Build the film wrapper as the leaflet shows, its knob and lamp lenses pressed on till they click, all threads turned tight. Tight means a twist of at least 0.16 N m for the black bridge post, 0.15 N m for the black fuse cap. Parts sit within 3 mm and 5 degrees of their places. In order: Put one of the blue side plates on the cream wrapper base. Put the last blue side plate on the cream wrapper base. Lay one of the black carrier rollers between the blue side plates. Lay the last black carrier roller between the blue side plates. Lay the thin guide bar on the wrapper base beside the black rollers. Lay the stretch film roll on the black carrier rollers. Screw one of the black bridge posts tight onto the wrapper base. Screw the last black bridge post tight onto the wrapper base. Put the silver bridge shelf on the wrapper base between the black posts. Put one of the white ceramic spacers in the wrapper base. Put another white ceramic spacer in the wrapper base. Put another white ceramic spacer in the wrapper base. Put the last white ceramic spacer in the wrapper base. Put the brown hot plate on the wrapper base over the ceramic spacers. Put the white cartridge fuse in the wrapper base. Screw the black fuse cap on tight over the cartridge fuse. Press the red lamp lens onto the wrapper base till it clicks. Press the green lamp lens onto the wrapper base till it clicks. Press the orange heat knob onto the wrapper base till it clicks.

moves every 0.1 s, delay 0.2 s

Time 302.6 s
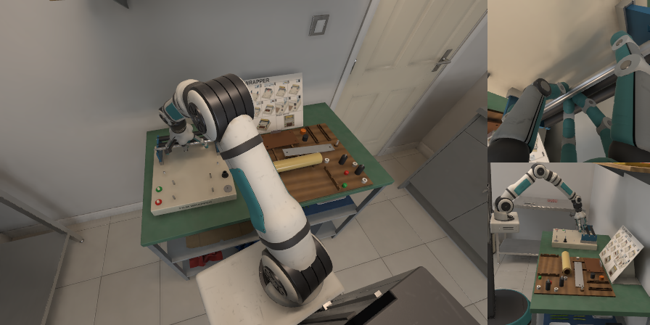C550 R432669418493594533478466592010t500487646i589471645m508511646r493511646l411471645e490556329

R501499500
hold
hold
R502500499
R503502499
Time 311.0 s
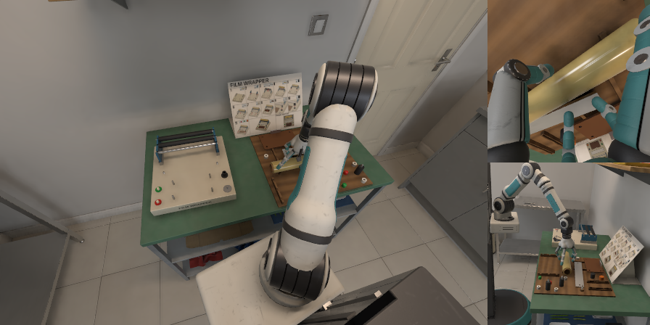C550 R563687411498600508474491596078t500453647i613463629m528538647r472538647l387463629e544553336

R499509500
hold
Rl501500501
R500499499t500502500m499499500r501498500l500500501
Rt500505500m497496500r503496500
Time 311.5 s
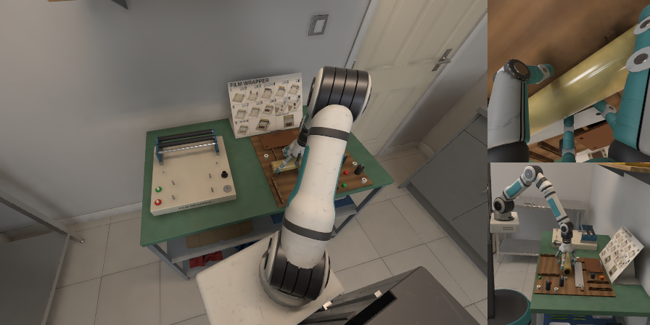C550 R563693412498600508474491596078t500453647i613463629m528538647r472538647l387463629e545556340

Rt500505500r503496500
Rt500505500m497496500r503496500
Rt500505500m497496500r503496500
Rt500505500m497496500r503496500l499500499
Rt500505500m497496500r503496500
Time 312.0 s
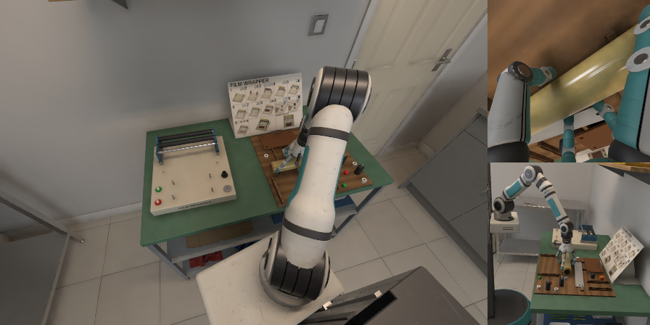C550 R563693412498600508474491596068t500458647i613463629m525534647r475534647l388463630e545556340

Rt500501500m497496500r503496500
Rt500501500m500499500r501499500
Rt500511496i498501502m495493497r506492497l500501500
Rt500522491i494502505m490486494r511485493l503501502
Rt500529486m486480490r514479489l506502505
Rt500527487i494502505l507503506
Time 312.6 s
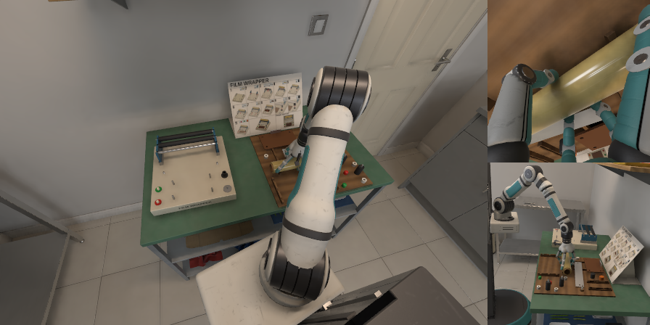C550 R563693412498600508474491596057t500463647i612463630m521530646r479530647l389464631e545556340

Rt500527487i494503505m487479490r513478489l506503505
Rm488479490
Ri494503505r512478489l504503504
hold
R500496500
R500486499i494504505r511478489l504504503
R500473499
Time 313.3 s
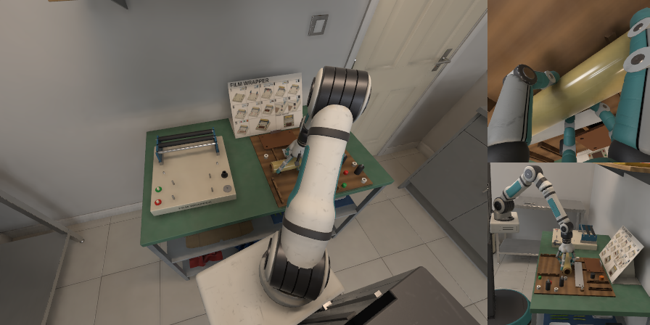C550 R563694412498600508474492596055t500465646i607463634m520530646r480530646l397464637e545557340

R500462498
R500456499501500500500i494504505m489478490r511477490l506504504
R499451500
R495449500501500500500
R481455502502500500500
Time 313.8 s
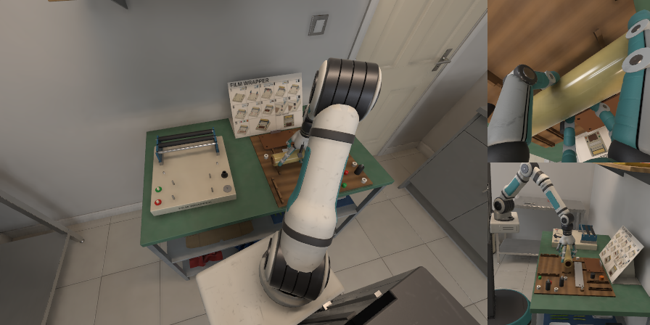C550 R563677412498600509474490596055t500465646i606464635m520530646r480530646l398464637e543550333

R466466505502500501500r510476489l506505504
R455481507501501501500
R451492508501501501500
R448498508
R448498508502500500500
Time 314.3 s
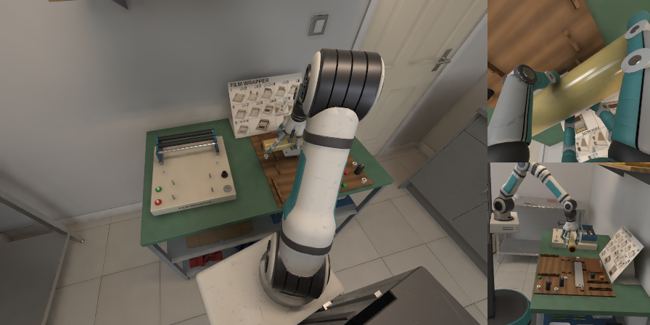C550 R548660415497599512475488596055t500465646i605464635m520530646r480530646l399464638e536542324

R448498508i494504504m490477489
R448498508502500501500
R448498508
R449498508502500501500
R449498508
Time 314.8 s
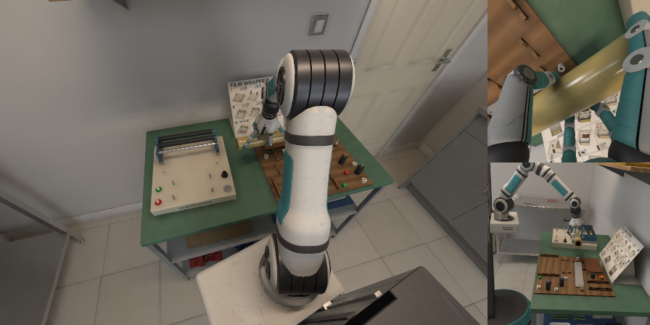C550 R520660420497599514476485596055t500465646i604464635m520530646r480530646l399464638e526542325

R448498508501501501500t500526488i494504504r509475489
R448498508502501501500
R449498508
R449498508502500501500
R449498509
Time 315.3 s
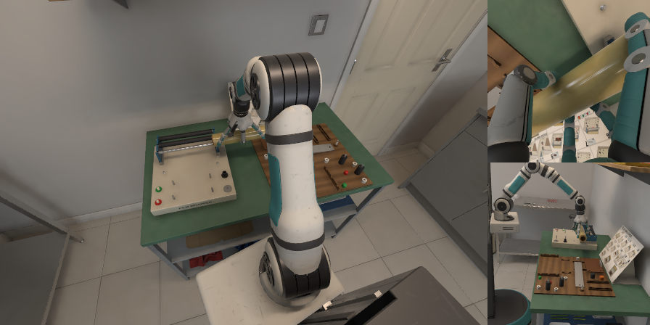C550 R492660424497598517477483596055t500465646i603464636m520530646r480530646l399464638e516545328

R449498509502500501500
R449498508m491476489r508475489
R449498508502500501500
R449498508
R449498508502500501500
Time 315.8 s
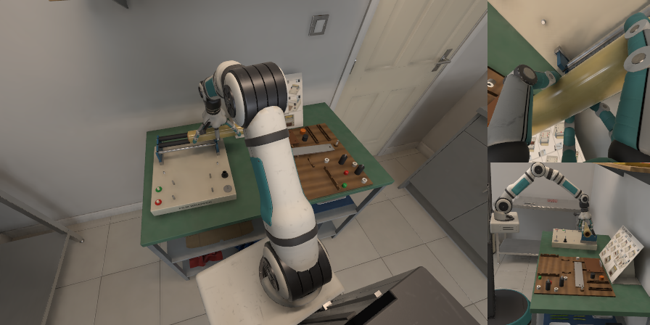C550 R464660429496598520477480595055t500465646i602464636m520530646r480530646l399464638e505552333

R449498509
R450498509502500502500
R454499508
R466503505502500501500
R478508503
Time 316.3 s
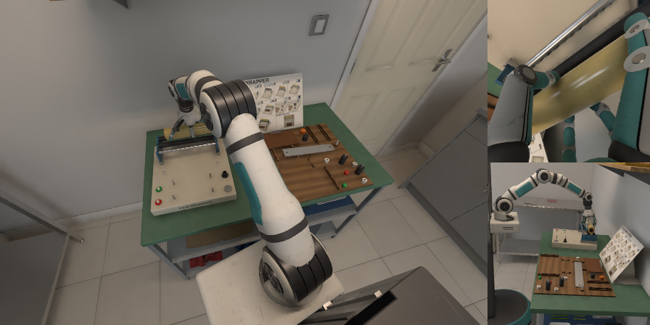C550 R437660434495597522478477595055t500465646i602464636m520530646r480530646l399464638e492563338

R491506501
Rt500526487m492476490r507475489
hold
hold
hold
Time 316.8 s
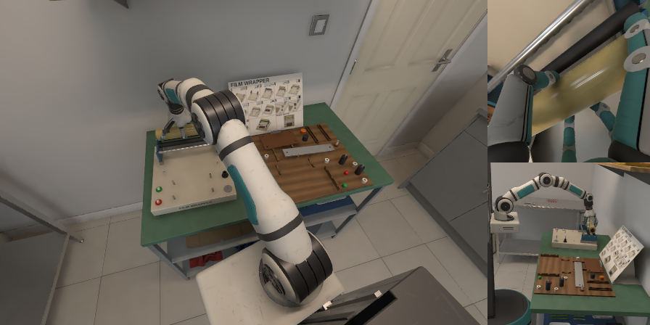C550 R428663436495597523478476595055t500465646i602464636m520530646r480530646l399464638e486570341

hold
R502498500
R503498500
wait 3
R501498499
R501500498
R501502498
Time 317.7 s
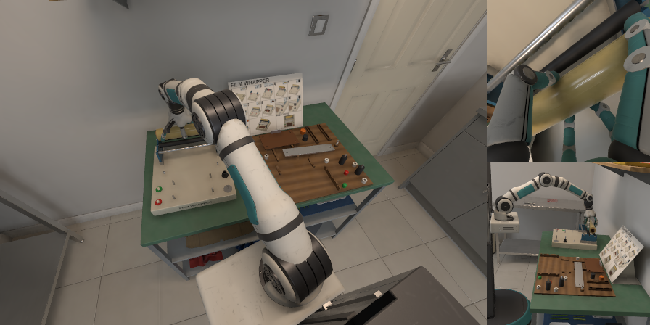C550 R429663436495597523478476595055t500465646i602464636m520530646r480530646l399464638e486570341

R502503499
R502503499
R502503499
R501503499t500527487m493476490r506474489
R501503499
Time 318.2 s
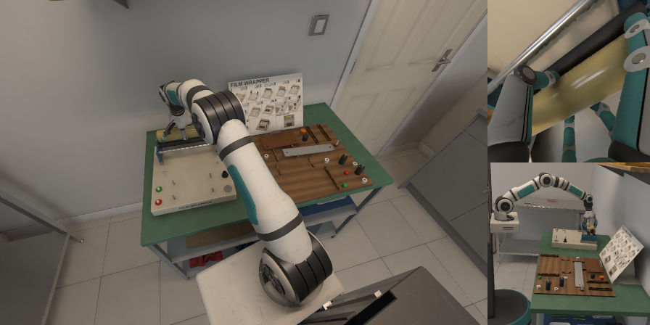C550 R429666436495597523478476595055t500465646i602464636m520530646r480530646l399464638e486570341

R501502499
hold
R502500500500501500500
hold
hold
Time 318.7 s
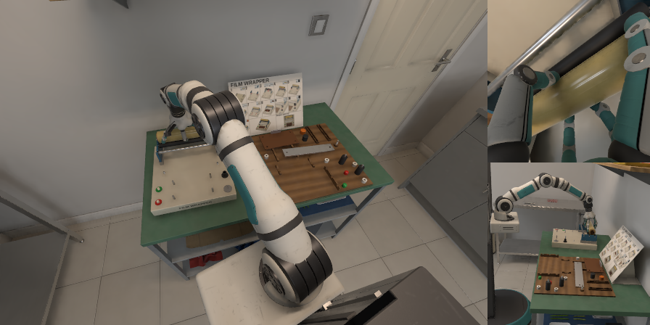C550 R428667436494597523478476595055t500465646i603463636m520530646r480530646l400464638e486571341

Rt500514495i498502502m495488496r505488496l503502502
R501499499t500500499i500501500m499500500r500499500l500499500
Rt500499500i500501500m501500500r499500500l500501500
Ri500501500m501500500r499500500l500501500
Rt500499500m501500500r499500500
hold
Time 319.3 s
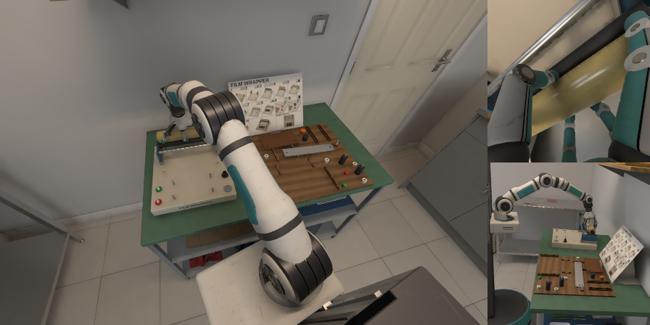C550 R428667436494597523478476595059t500463646i603463635m521531647r479531647l399463638e486571341

Rt500495500m503503500r496503500l499501500
Rt500494500i502502500m505505500r494504500l496501498
Ri507502496r494504499l490500493
Ri507502497m502502500r498502500l490500493
Ri506503496
